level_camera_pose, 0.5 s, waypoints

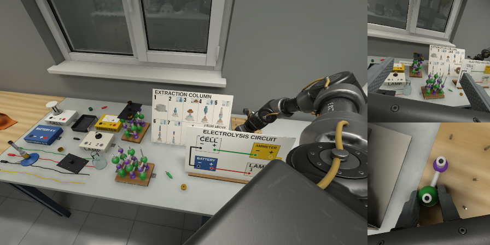R 314 703 629, -16 91 38, 92 0 40, 30. L -534 288 84, 43 7 90, 90 0 -43, 110. Base. Head -38 44. Camera 742, 0 69 72, 100 0 0
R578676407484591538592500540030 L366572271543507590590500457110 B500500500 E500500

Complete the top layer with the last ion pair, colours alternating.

R578632407484591538592500539024 E501500
